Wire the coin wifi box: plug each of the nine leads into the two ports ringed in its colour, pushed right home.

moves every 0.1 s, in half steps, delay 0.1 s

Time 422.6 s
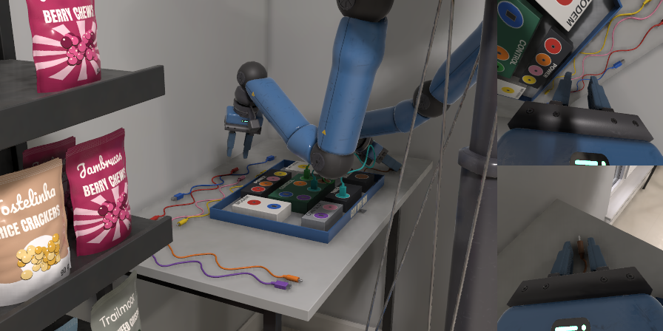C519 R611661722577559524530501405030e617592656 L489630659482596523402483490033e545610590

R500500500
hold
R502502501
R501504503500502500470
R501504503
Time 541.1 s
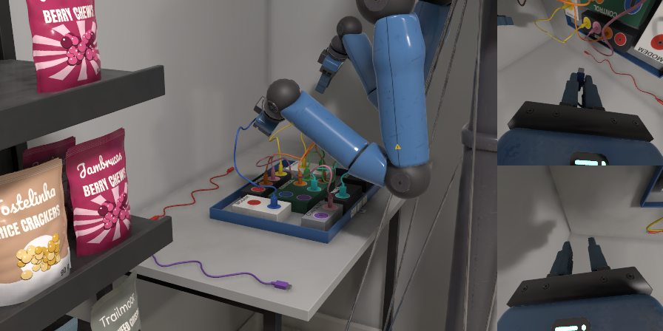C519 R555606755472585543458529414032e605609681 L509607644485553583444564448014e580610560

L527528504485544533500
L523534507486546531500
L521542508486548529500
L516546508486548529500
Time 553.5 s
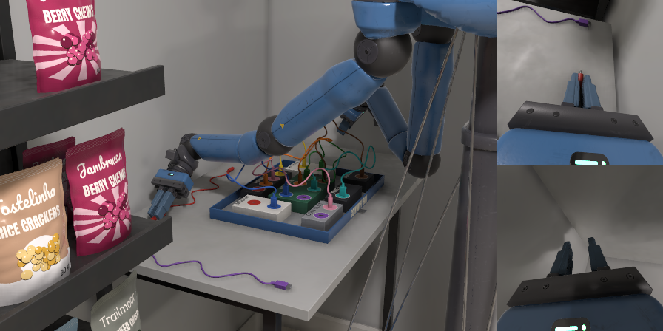C519 R576642764476577560439536429032e616637664 L436662627462558428412500547010e514604616

R502456501e500458500 L501454498e501458498
R503448499e498458504 L503446499e504464497
R500450500e498460504 L502450501e504464497
R500458500e499460502 L500456500e501462498
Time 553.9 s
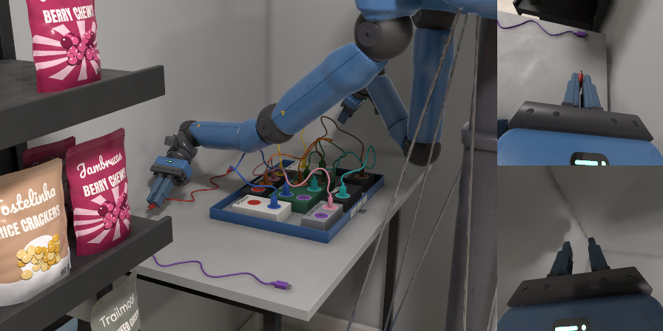C519 R576631764476576560439536429032e615628665 L436651627462559428412500547010e515597616

R500462500e501460498 L500462500e500460500
R500460500e501460498 L500462500e500460500
R500460500e501460498 L500460500e500460500
R500462500e501460498 L500460500e500458500
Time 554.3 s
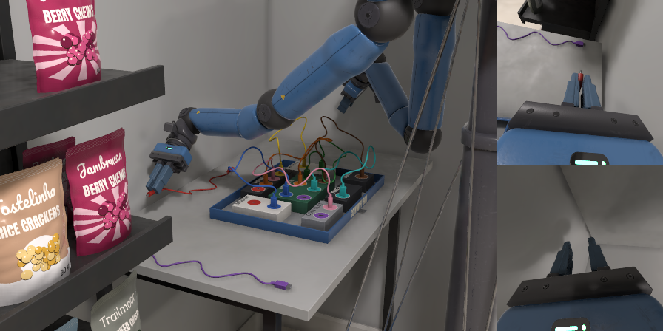C519 R576623764476577560439536429032e615619665 L436643627462558428412500547010e515588616

R500472500e503460493 L501470498e496454503
R500486500e503472493 L500486500e496466503
L500496500
hold
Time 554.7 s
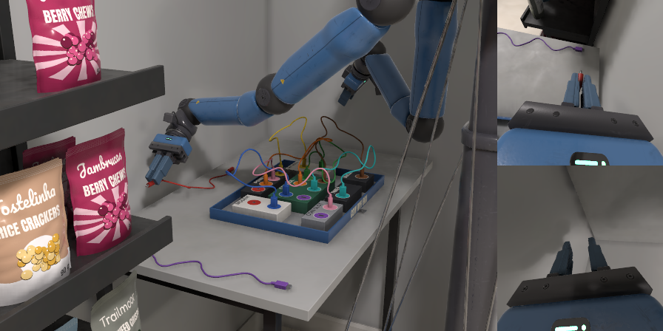C519 R576617764476577560439536429032e616611664 L436637626462558428412500547010e514579616

hold
hold
L506496505507498499500
R501498498 L515490511514496498500
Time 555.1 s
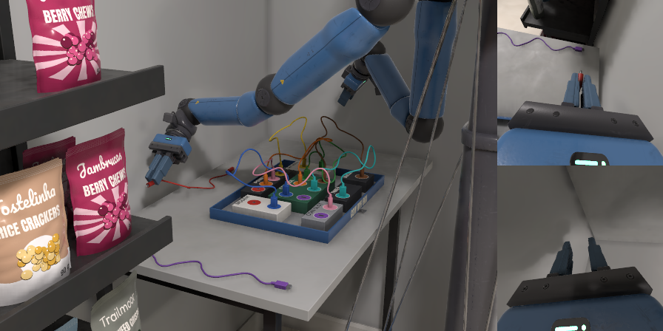C519 R576617764476577559439536429032e616611664 L436637627462559429412500547010e514579616

L526484515523496498500
L535480519531498499500
L544474519538500498500
L551468518544502496500
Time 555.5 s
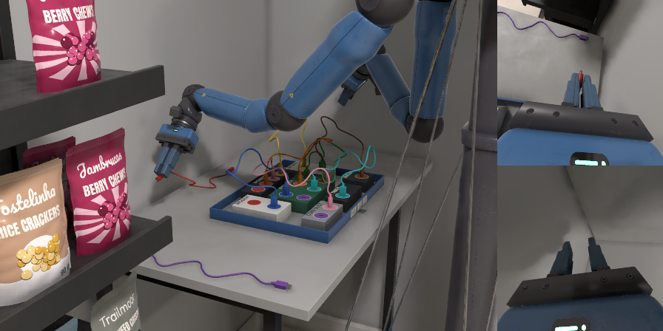C519 R576617764476577560439536429032e616611664 L442634630464571439411493545010e521588611

L557464516546502495500
L562460514550504497500
L567458512552506498500
L572456507555506497500
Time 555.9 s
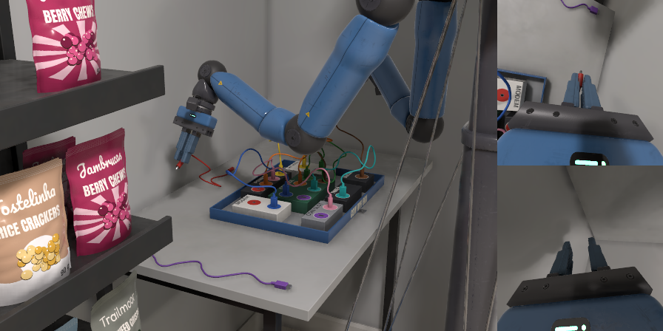C519 R576617764476577559439536429032e616611664 L454626634465588469412480542010e531599600

L573456505555506495500
L578456504555508495500
L585458502554508492500
L593462500553508485500
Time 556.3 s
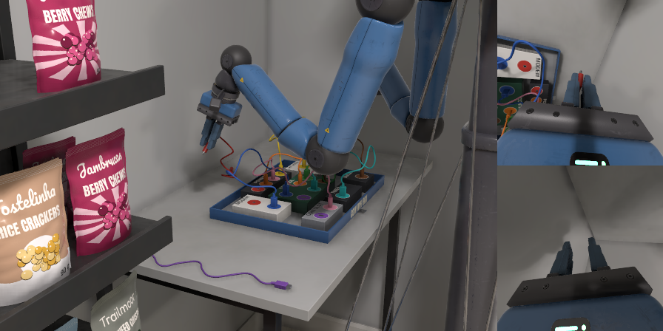C519 R576617764476577560439536429032e616611664 L474615635467593515413464534010e542606588

L597492495543510474500
L595534490530510463500
L573574490524508458500
L544600492519504456500
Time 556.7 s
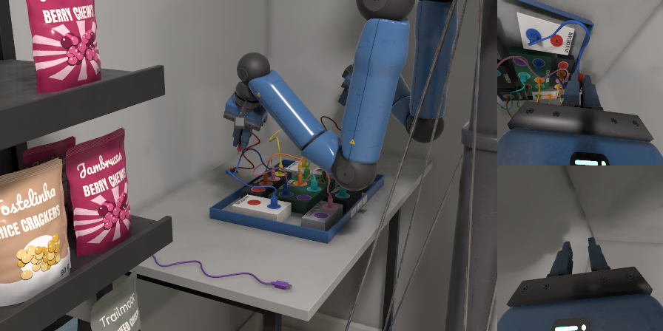C519 R576617764476577560439536429032e616611664 L493615634485590542409471531010e555611575

L526606492515502458500
L517596492514502465500
L509574495511500476500
L504552497505500489500
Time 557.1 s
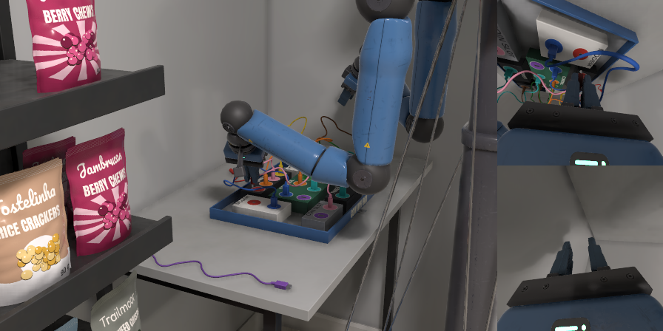C519 R576617764476577560439536429032e616611664 L500640632516582555405498531010e562611570

L503530499
L501510498
hold
L500500500
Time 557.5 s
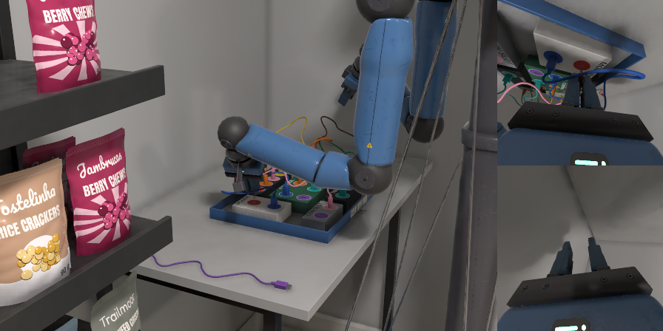C519 R576617764476577560439536429032e616611664 L500645632518581556405500531010e563611570

hold
hold
L500498500
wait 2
L500506500
L499516502
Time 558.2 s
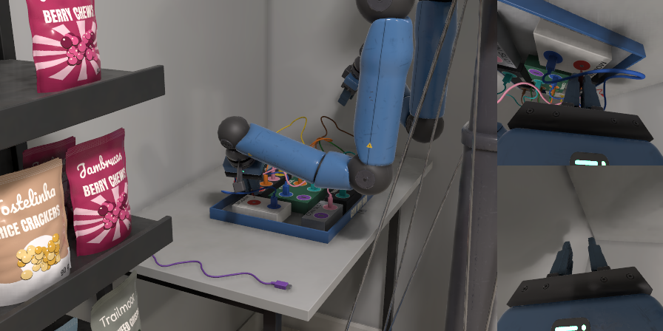C519 R576617764476577560439536429032e616611664 L500645632518581555405500531010e563611570

L497518501499498502500
L498514499
L501512498498500499500
L501512498498500499500
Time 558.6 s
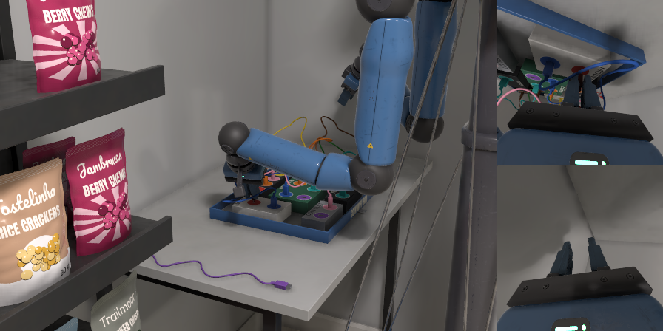C519 R576617764476577560439536429032e616611664 L500649632517581555405499530011e563611570

L501512498
hold
hold
L498516499496500500500
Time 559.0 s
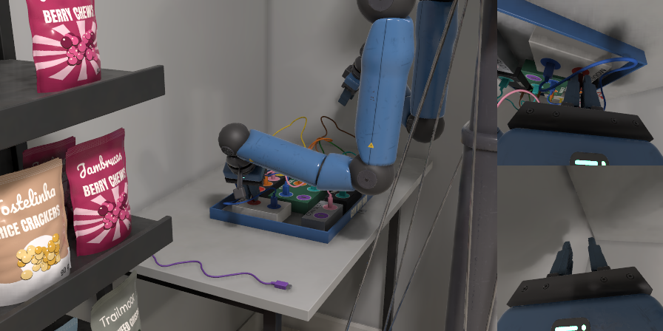C519 R576617764476577560439536429032e616611664 L500649632517581556405500531010e563611570

L499522497
L499524497
L499526497
hold
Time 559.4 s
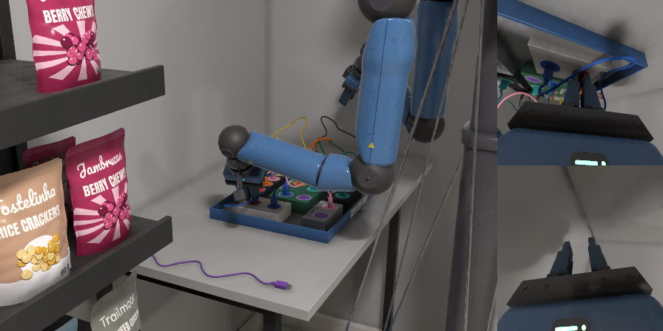C519 R576617764476577560439536429032e616611664 L500651632518581556405500531010e563611570

hold
L498510499
L498502499
L499498502
L499496502499500502500
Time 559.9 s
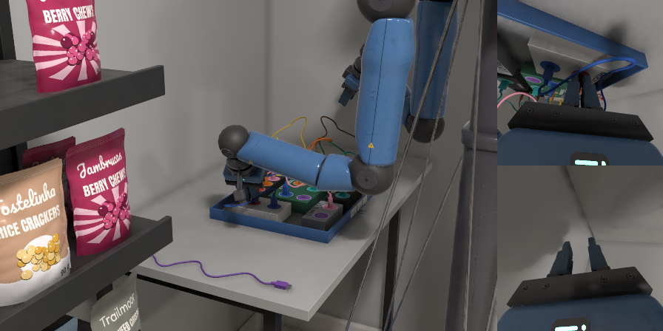C519 R576617764476577559439536429032e616611664 L500651632518582555405500531010e563611570

L498494499
hold
hold
hold
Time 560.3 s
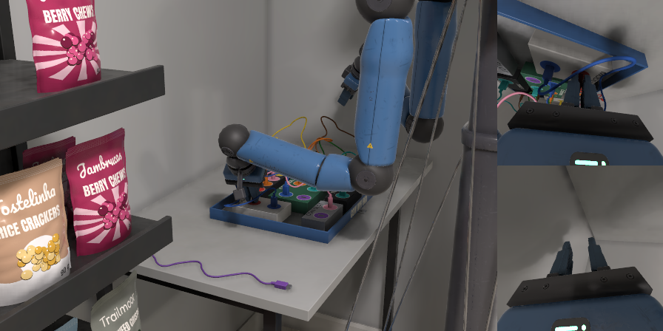C519 R576617764476577560439536429032e616611664 L500651632518582554405500531010e563611570

L500498500
L500500500502500501515
hold
hold
hold
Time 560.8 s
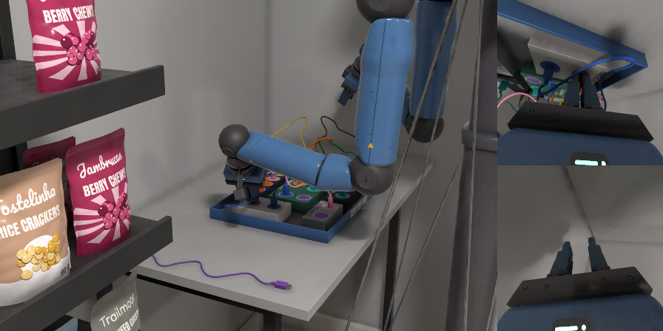C519 R576617764476577560439536429032e616611664 L500651632517582554405500531011e563611569

hold
hold
R498498499501498498497 L501498498
R481498493504490491497 L498486490498500499500
R461498488506480483500 L494470480
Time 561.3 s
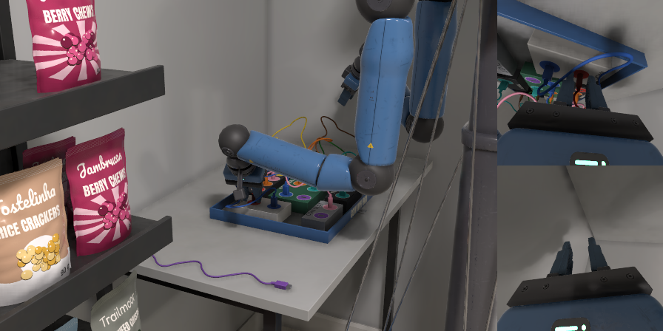C519 R575617764476577560440537429032e616611664 L500650632517582555405499531025e564611569

R442500486507470475500 L487452467500496500500
R429502482510462469500 L479438455498490499500
R422502479514460467500 L472430447496474500500
R421502476514460467500 L467430443493458501500
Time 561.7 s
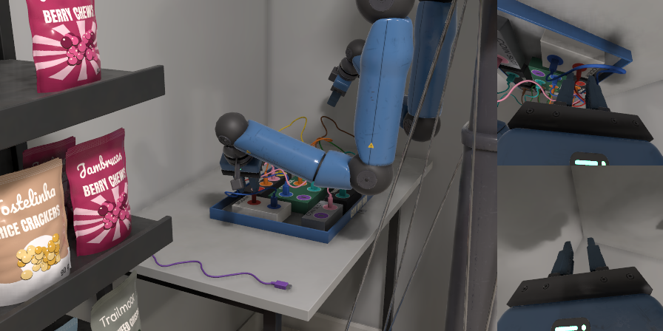C519 R563617761477577559465550421029e614611667 L498640625515583554404500527025e562611570

R421500476512458466500 L470442446490450498500
R421500476513458464500 L475454455490448498507
R419502475513458464500 L472444460493452506500
R420502473513458464500 L465436461494456513500
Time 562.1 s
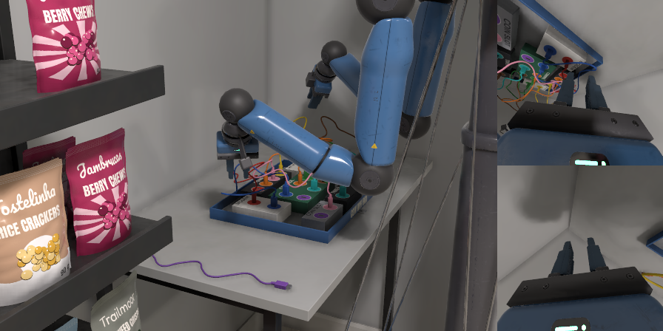C519 R545617755479577560506562422029e608611671 L491627613497586551400501491025e563611569

R420502473514460465500 L451470455490456513500
R418502472514460465500 L437516446484454510500
R417502470513460464500 L433554444482454509500
R418502468513460464500 L438578449481456507500
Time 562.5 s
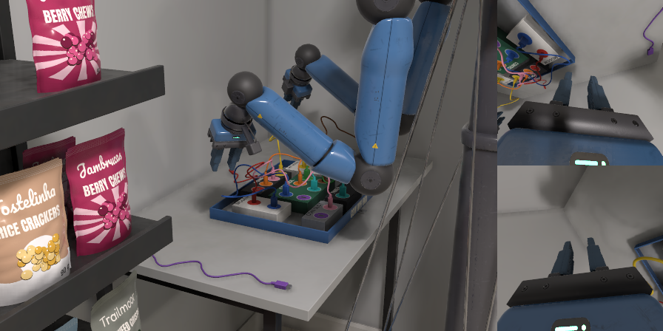C519 R527618749482576562547562437029e598609675 L480621603473588538410491458032e563611569

R420504467514460465500 L447582453481460507500
R421508465514462465500 L454576456484464506500
R423514462514462465500 L464560463487472505500
R425520458517460464500 L473544474491480505500
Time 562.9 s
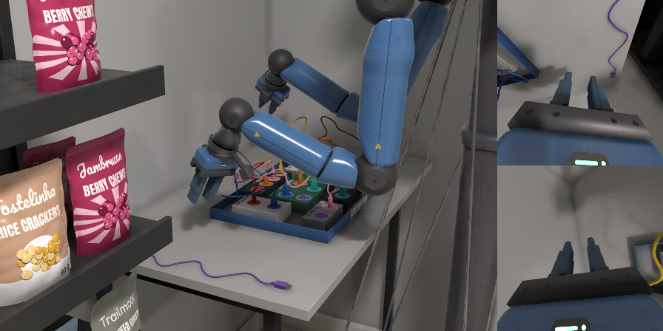C519 R509619742484574565579549463029e587606676 L468638592460590516428480434032e565611569

R432532452519460465500 L486524487495490502500
R441546448520462467500 L498508495
R449562443523460471500
R457574440523460471500
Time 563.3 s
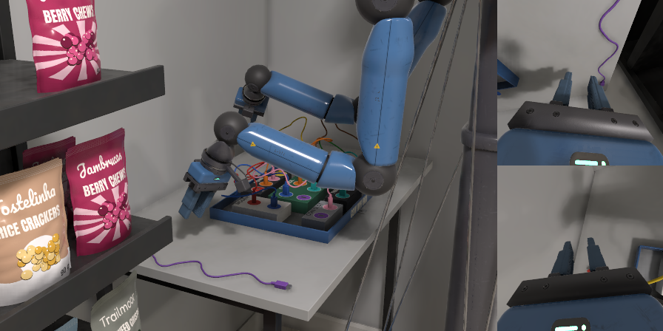C519 R493627732484569571596527495029e579603672 L464644588458590508434476428032e565611569

R469582443521462474500
R479584450518464480500
R487572463513470486500
R492552474509480491500
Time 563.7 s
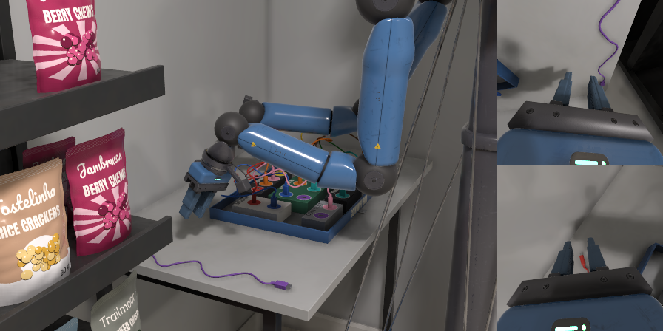C519 R486645719475560576596506527029e580604667 L464644588458590508434476429032e565611569

R496526485504490495500
R500508496501496498500
hold
hold
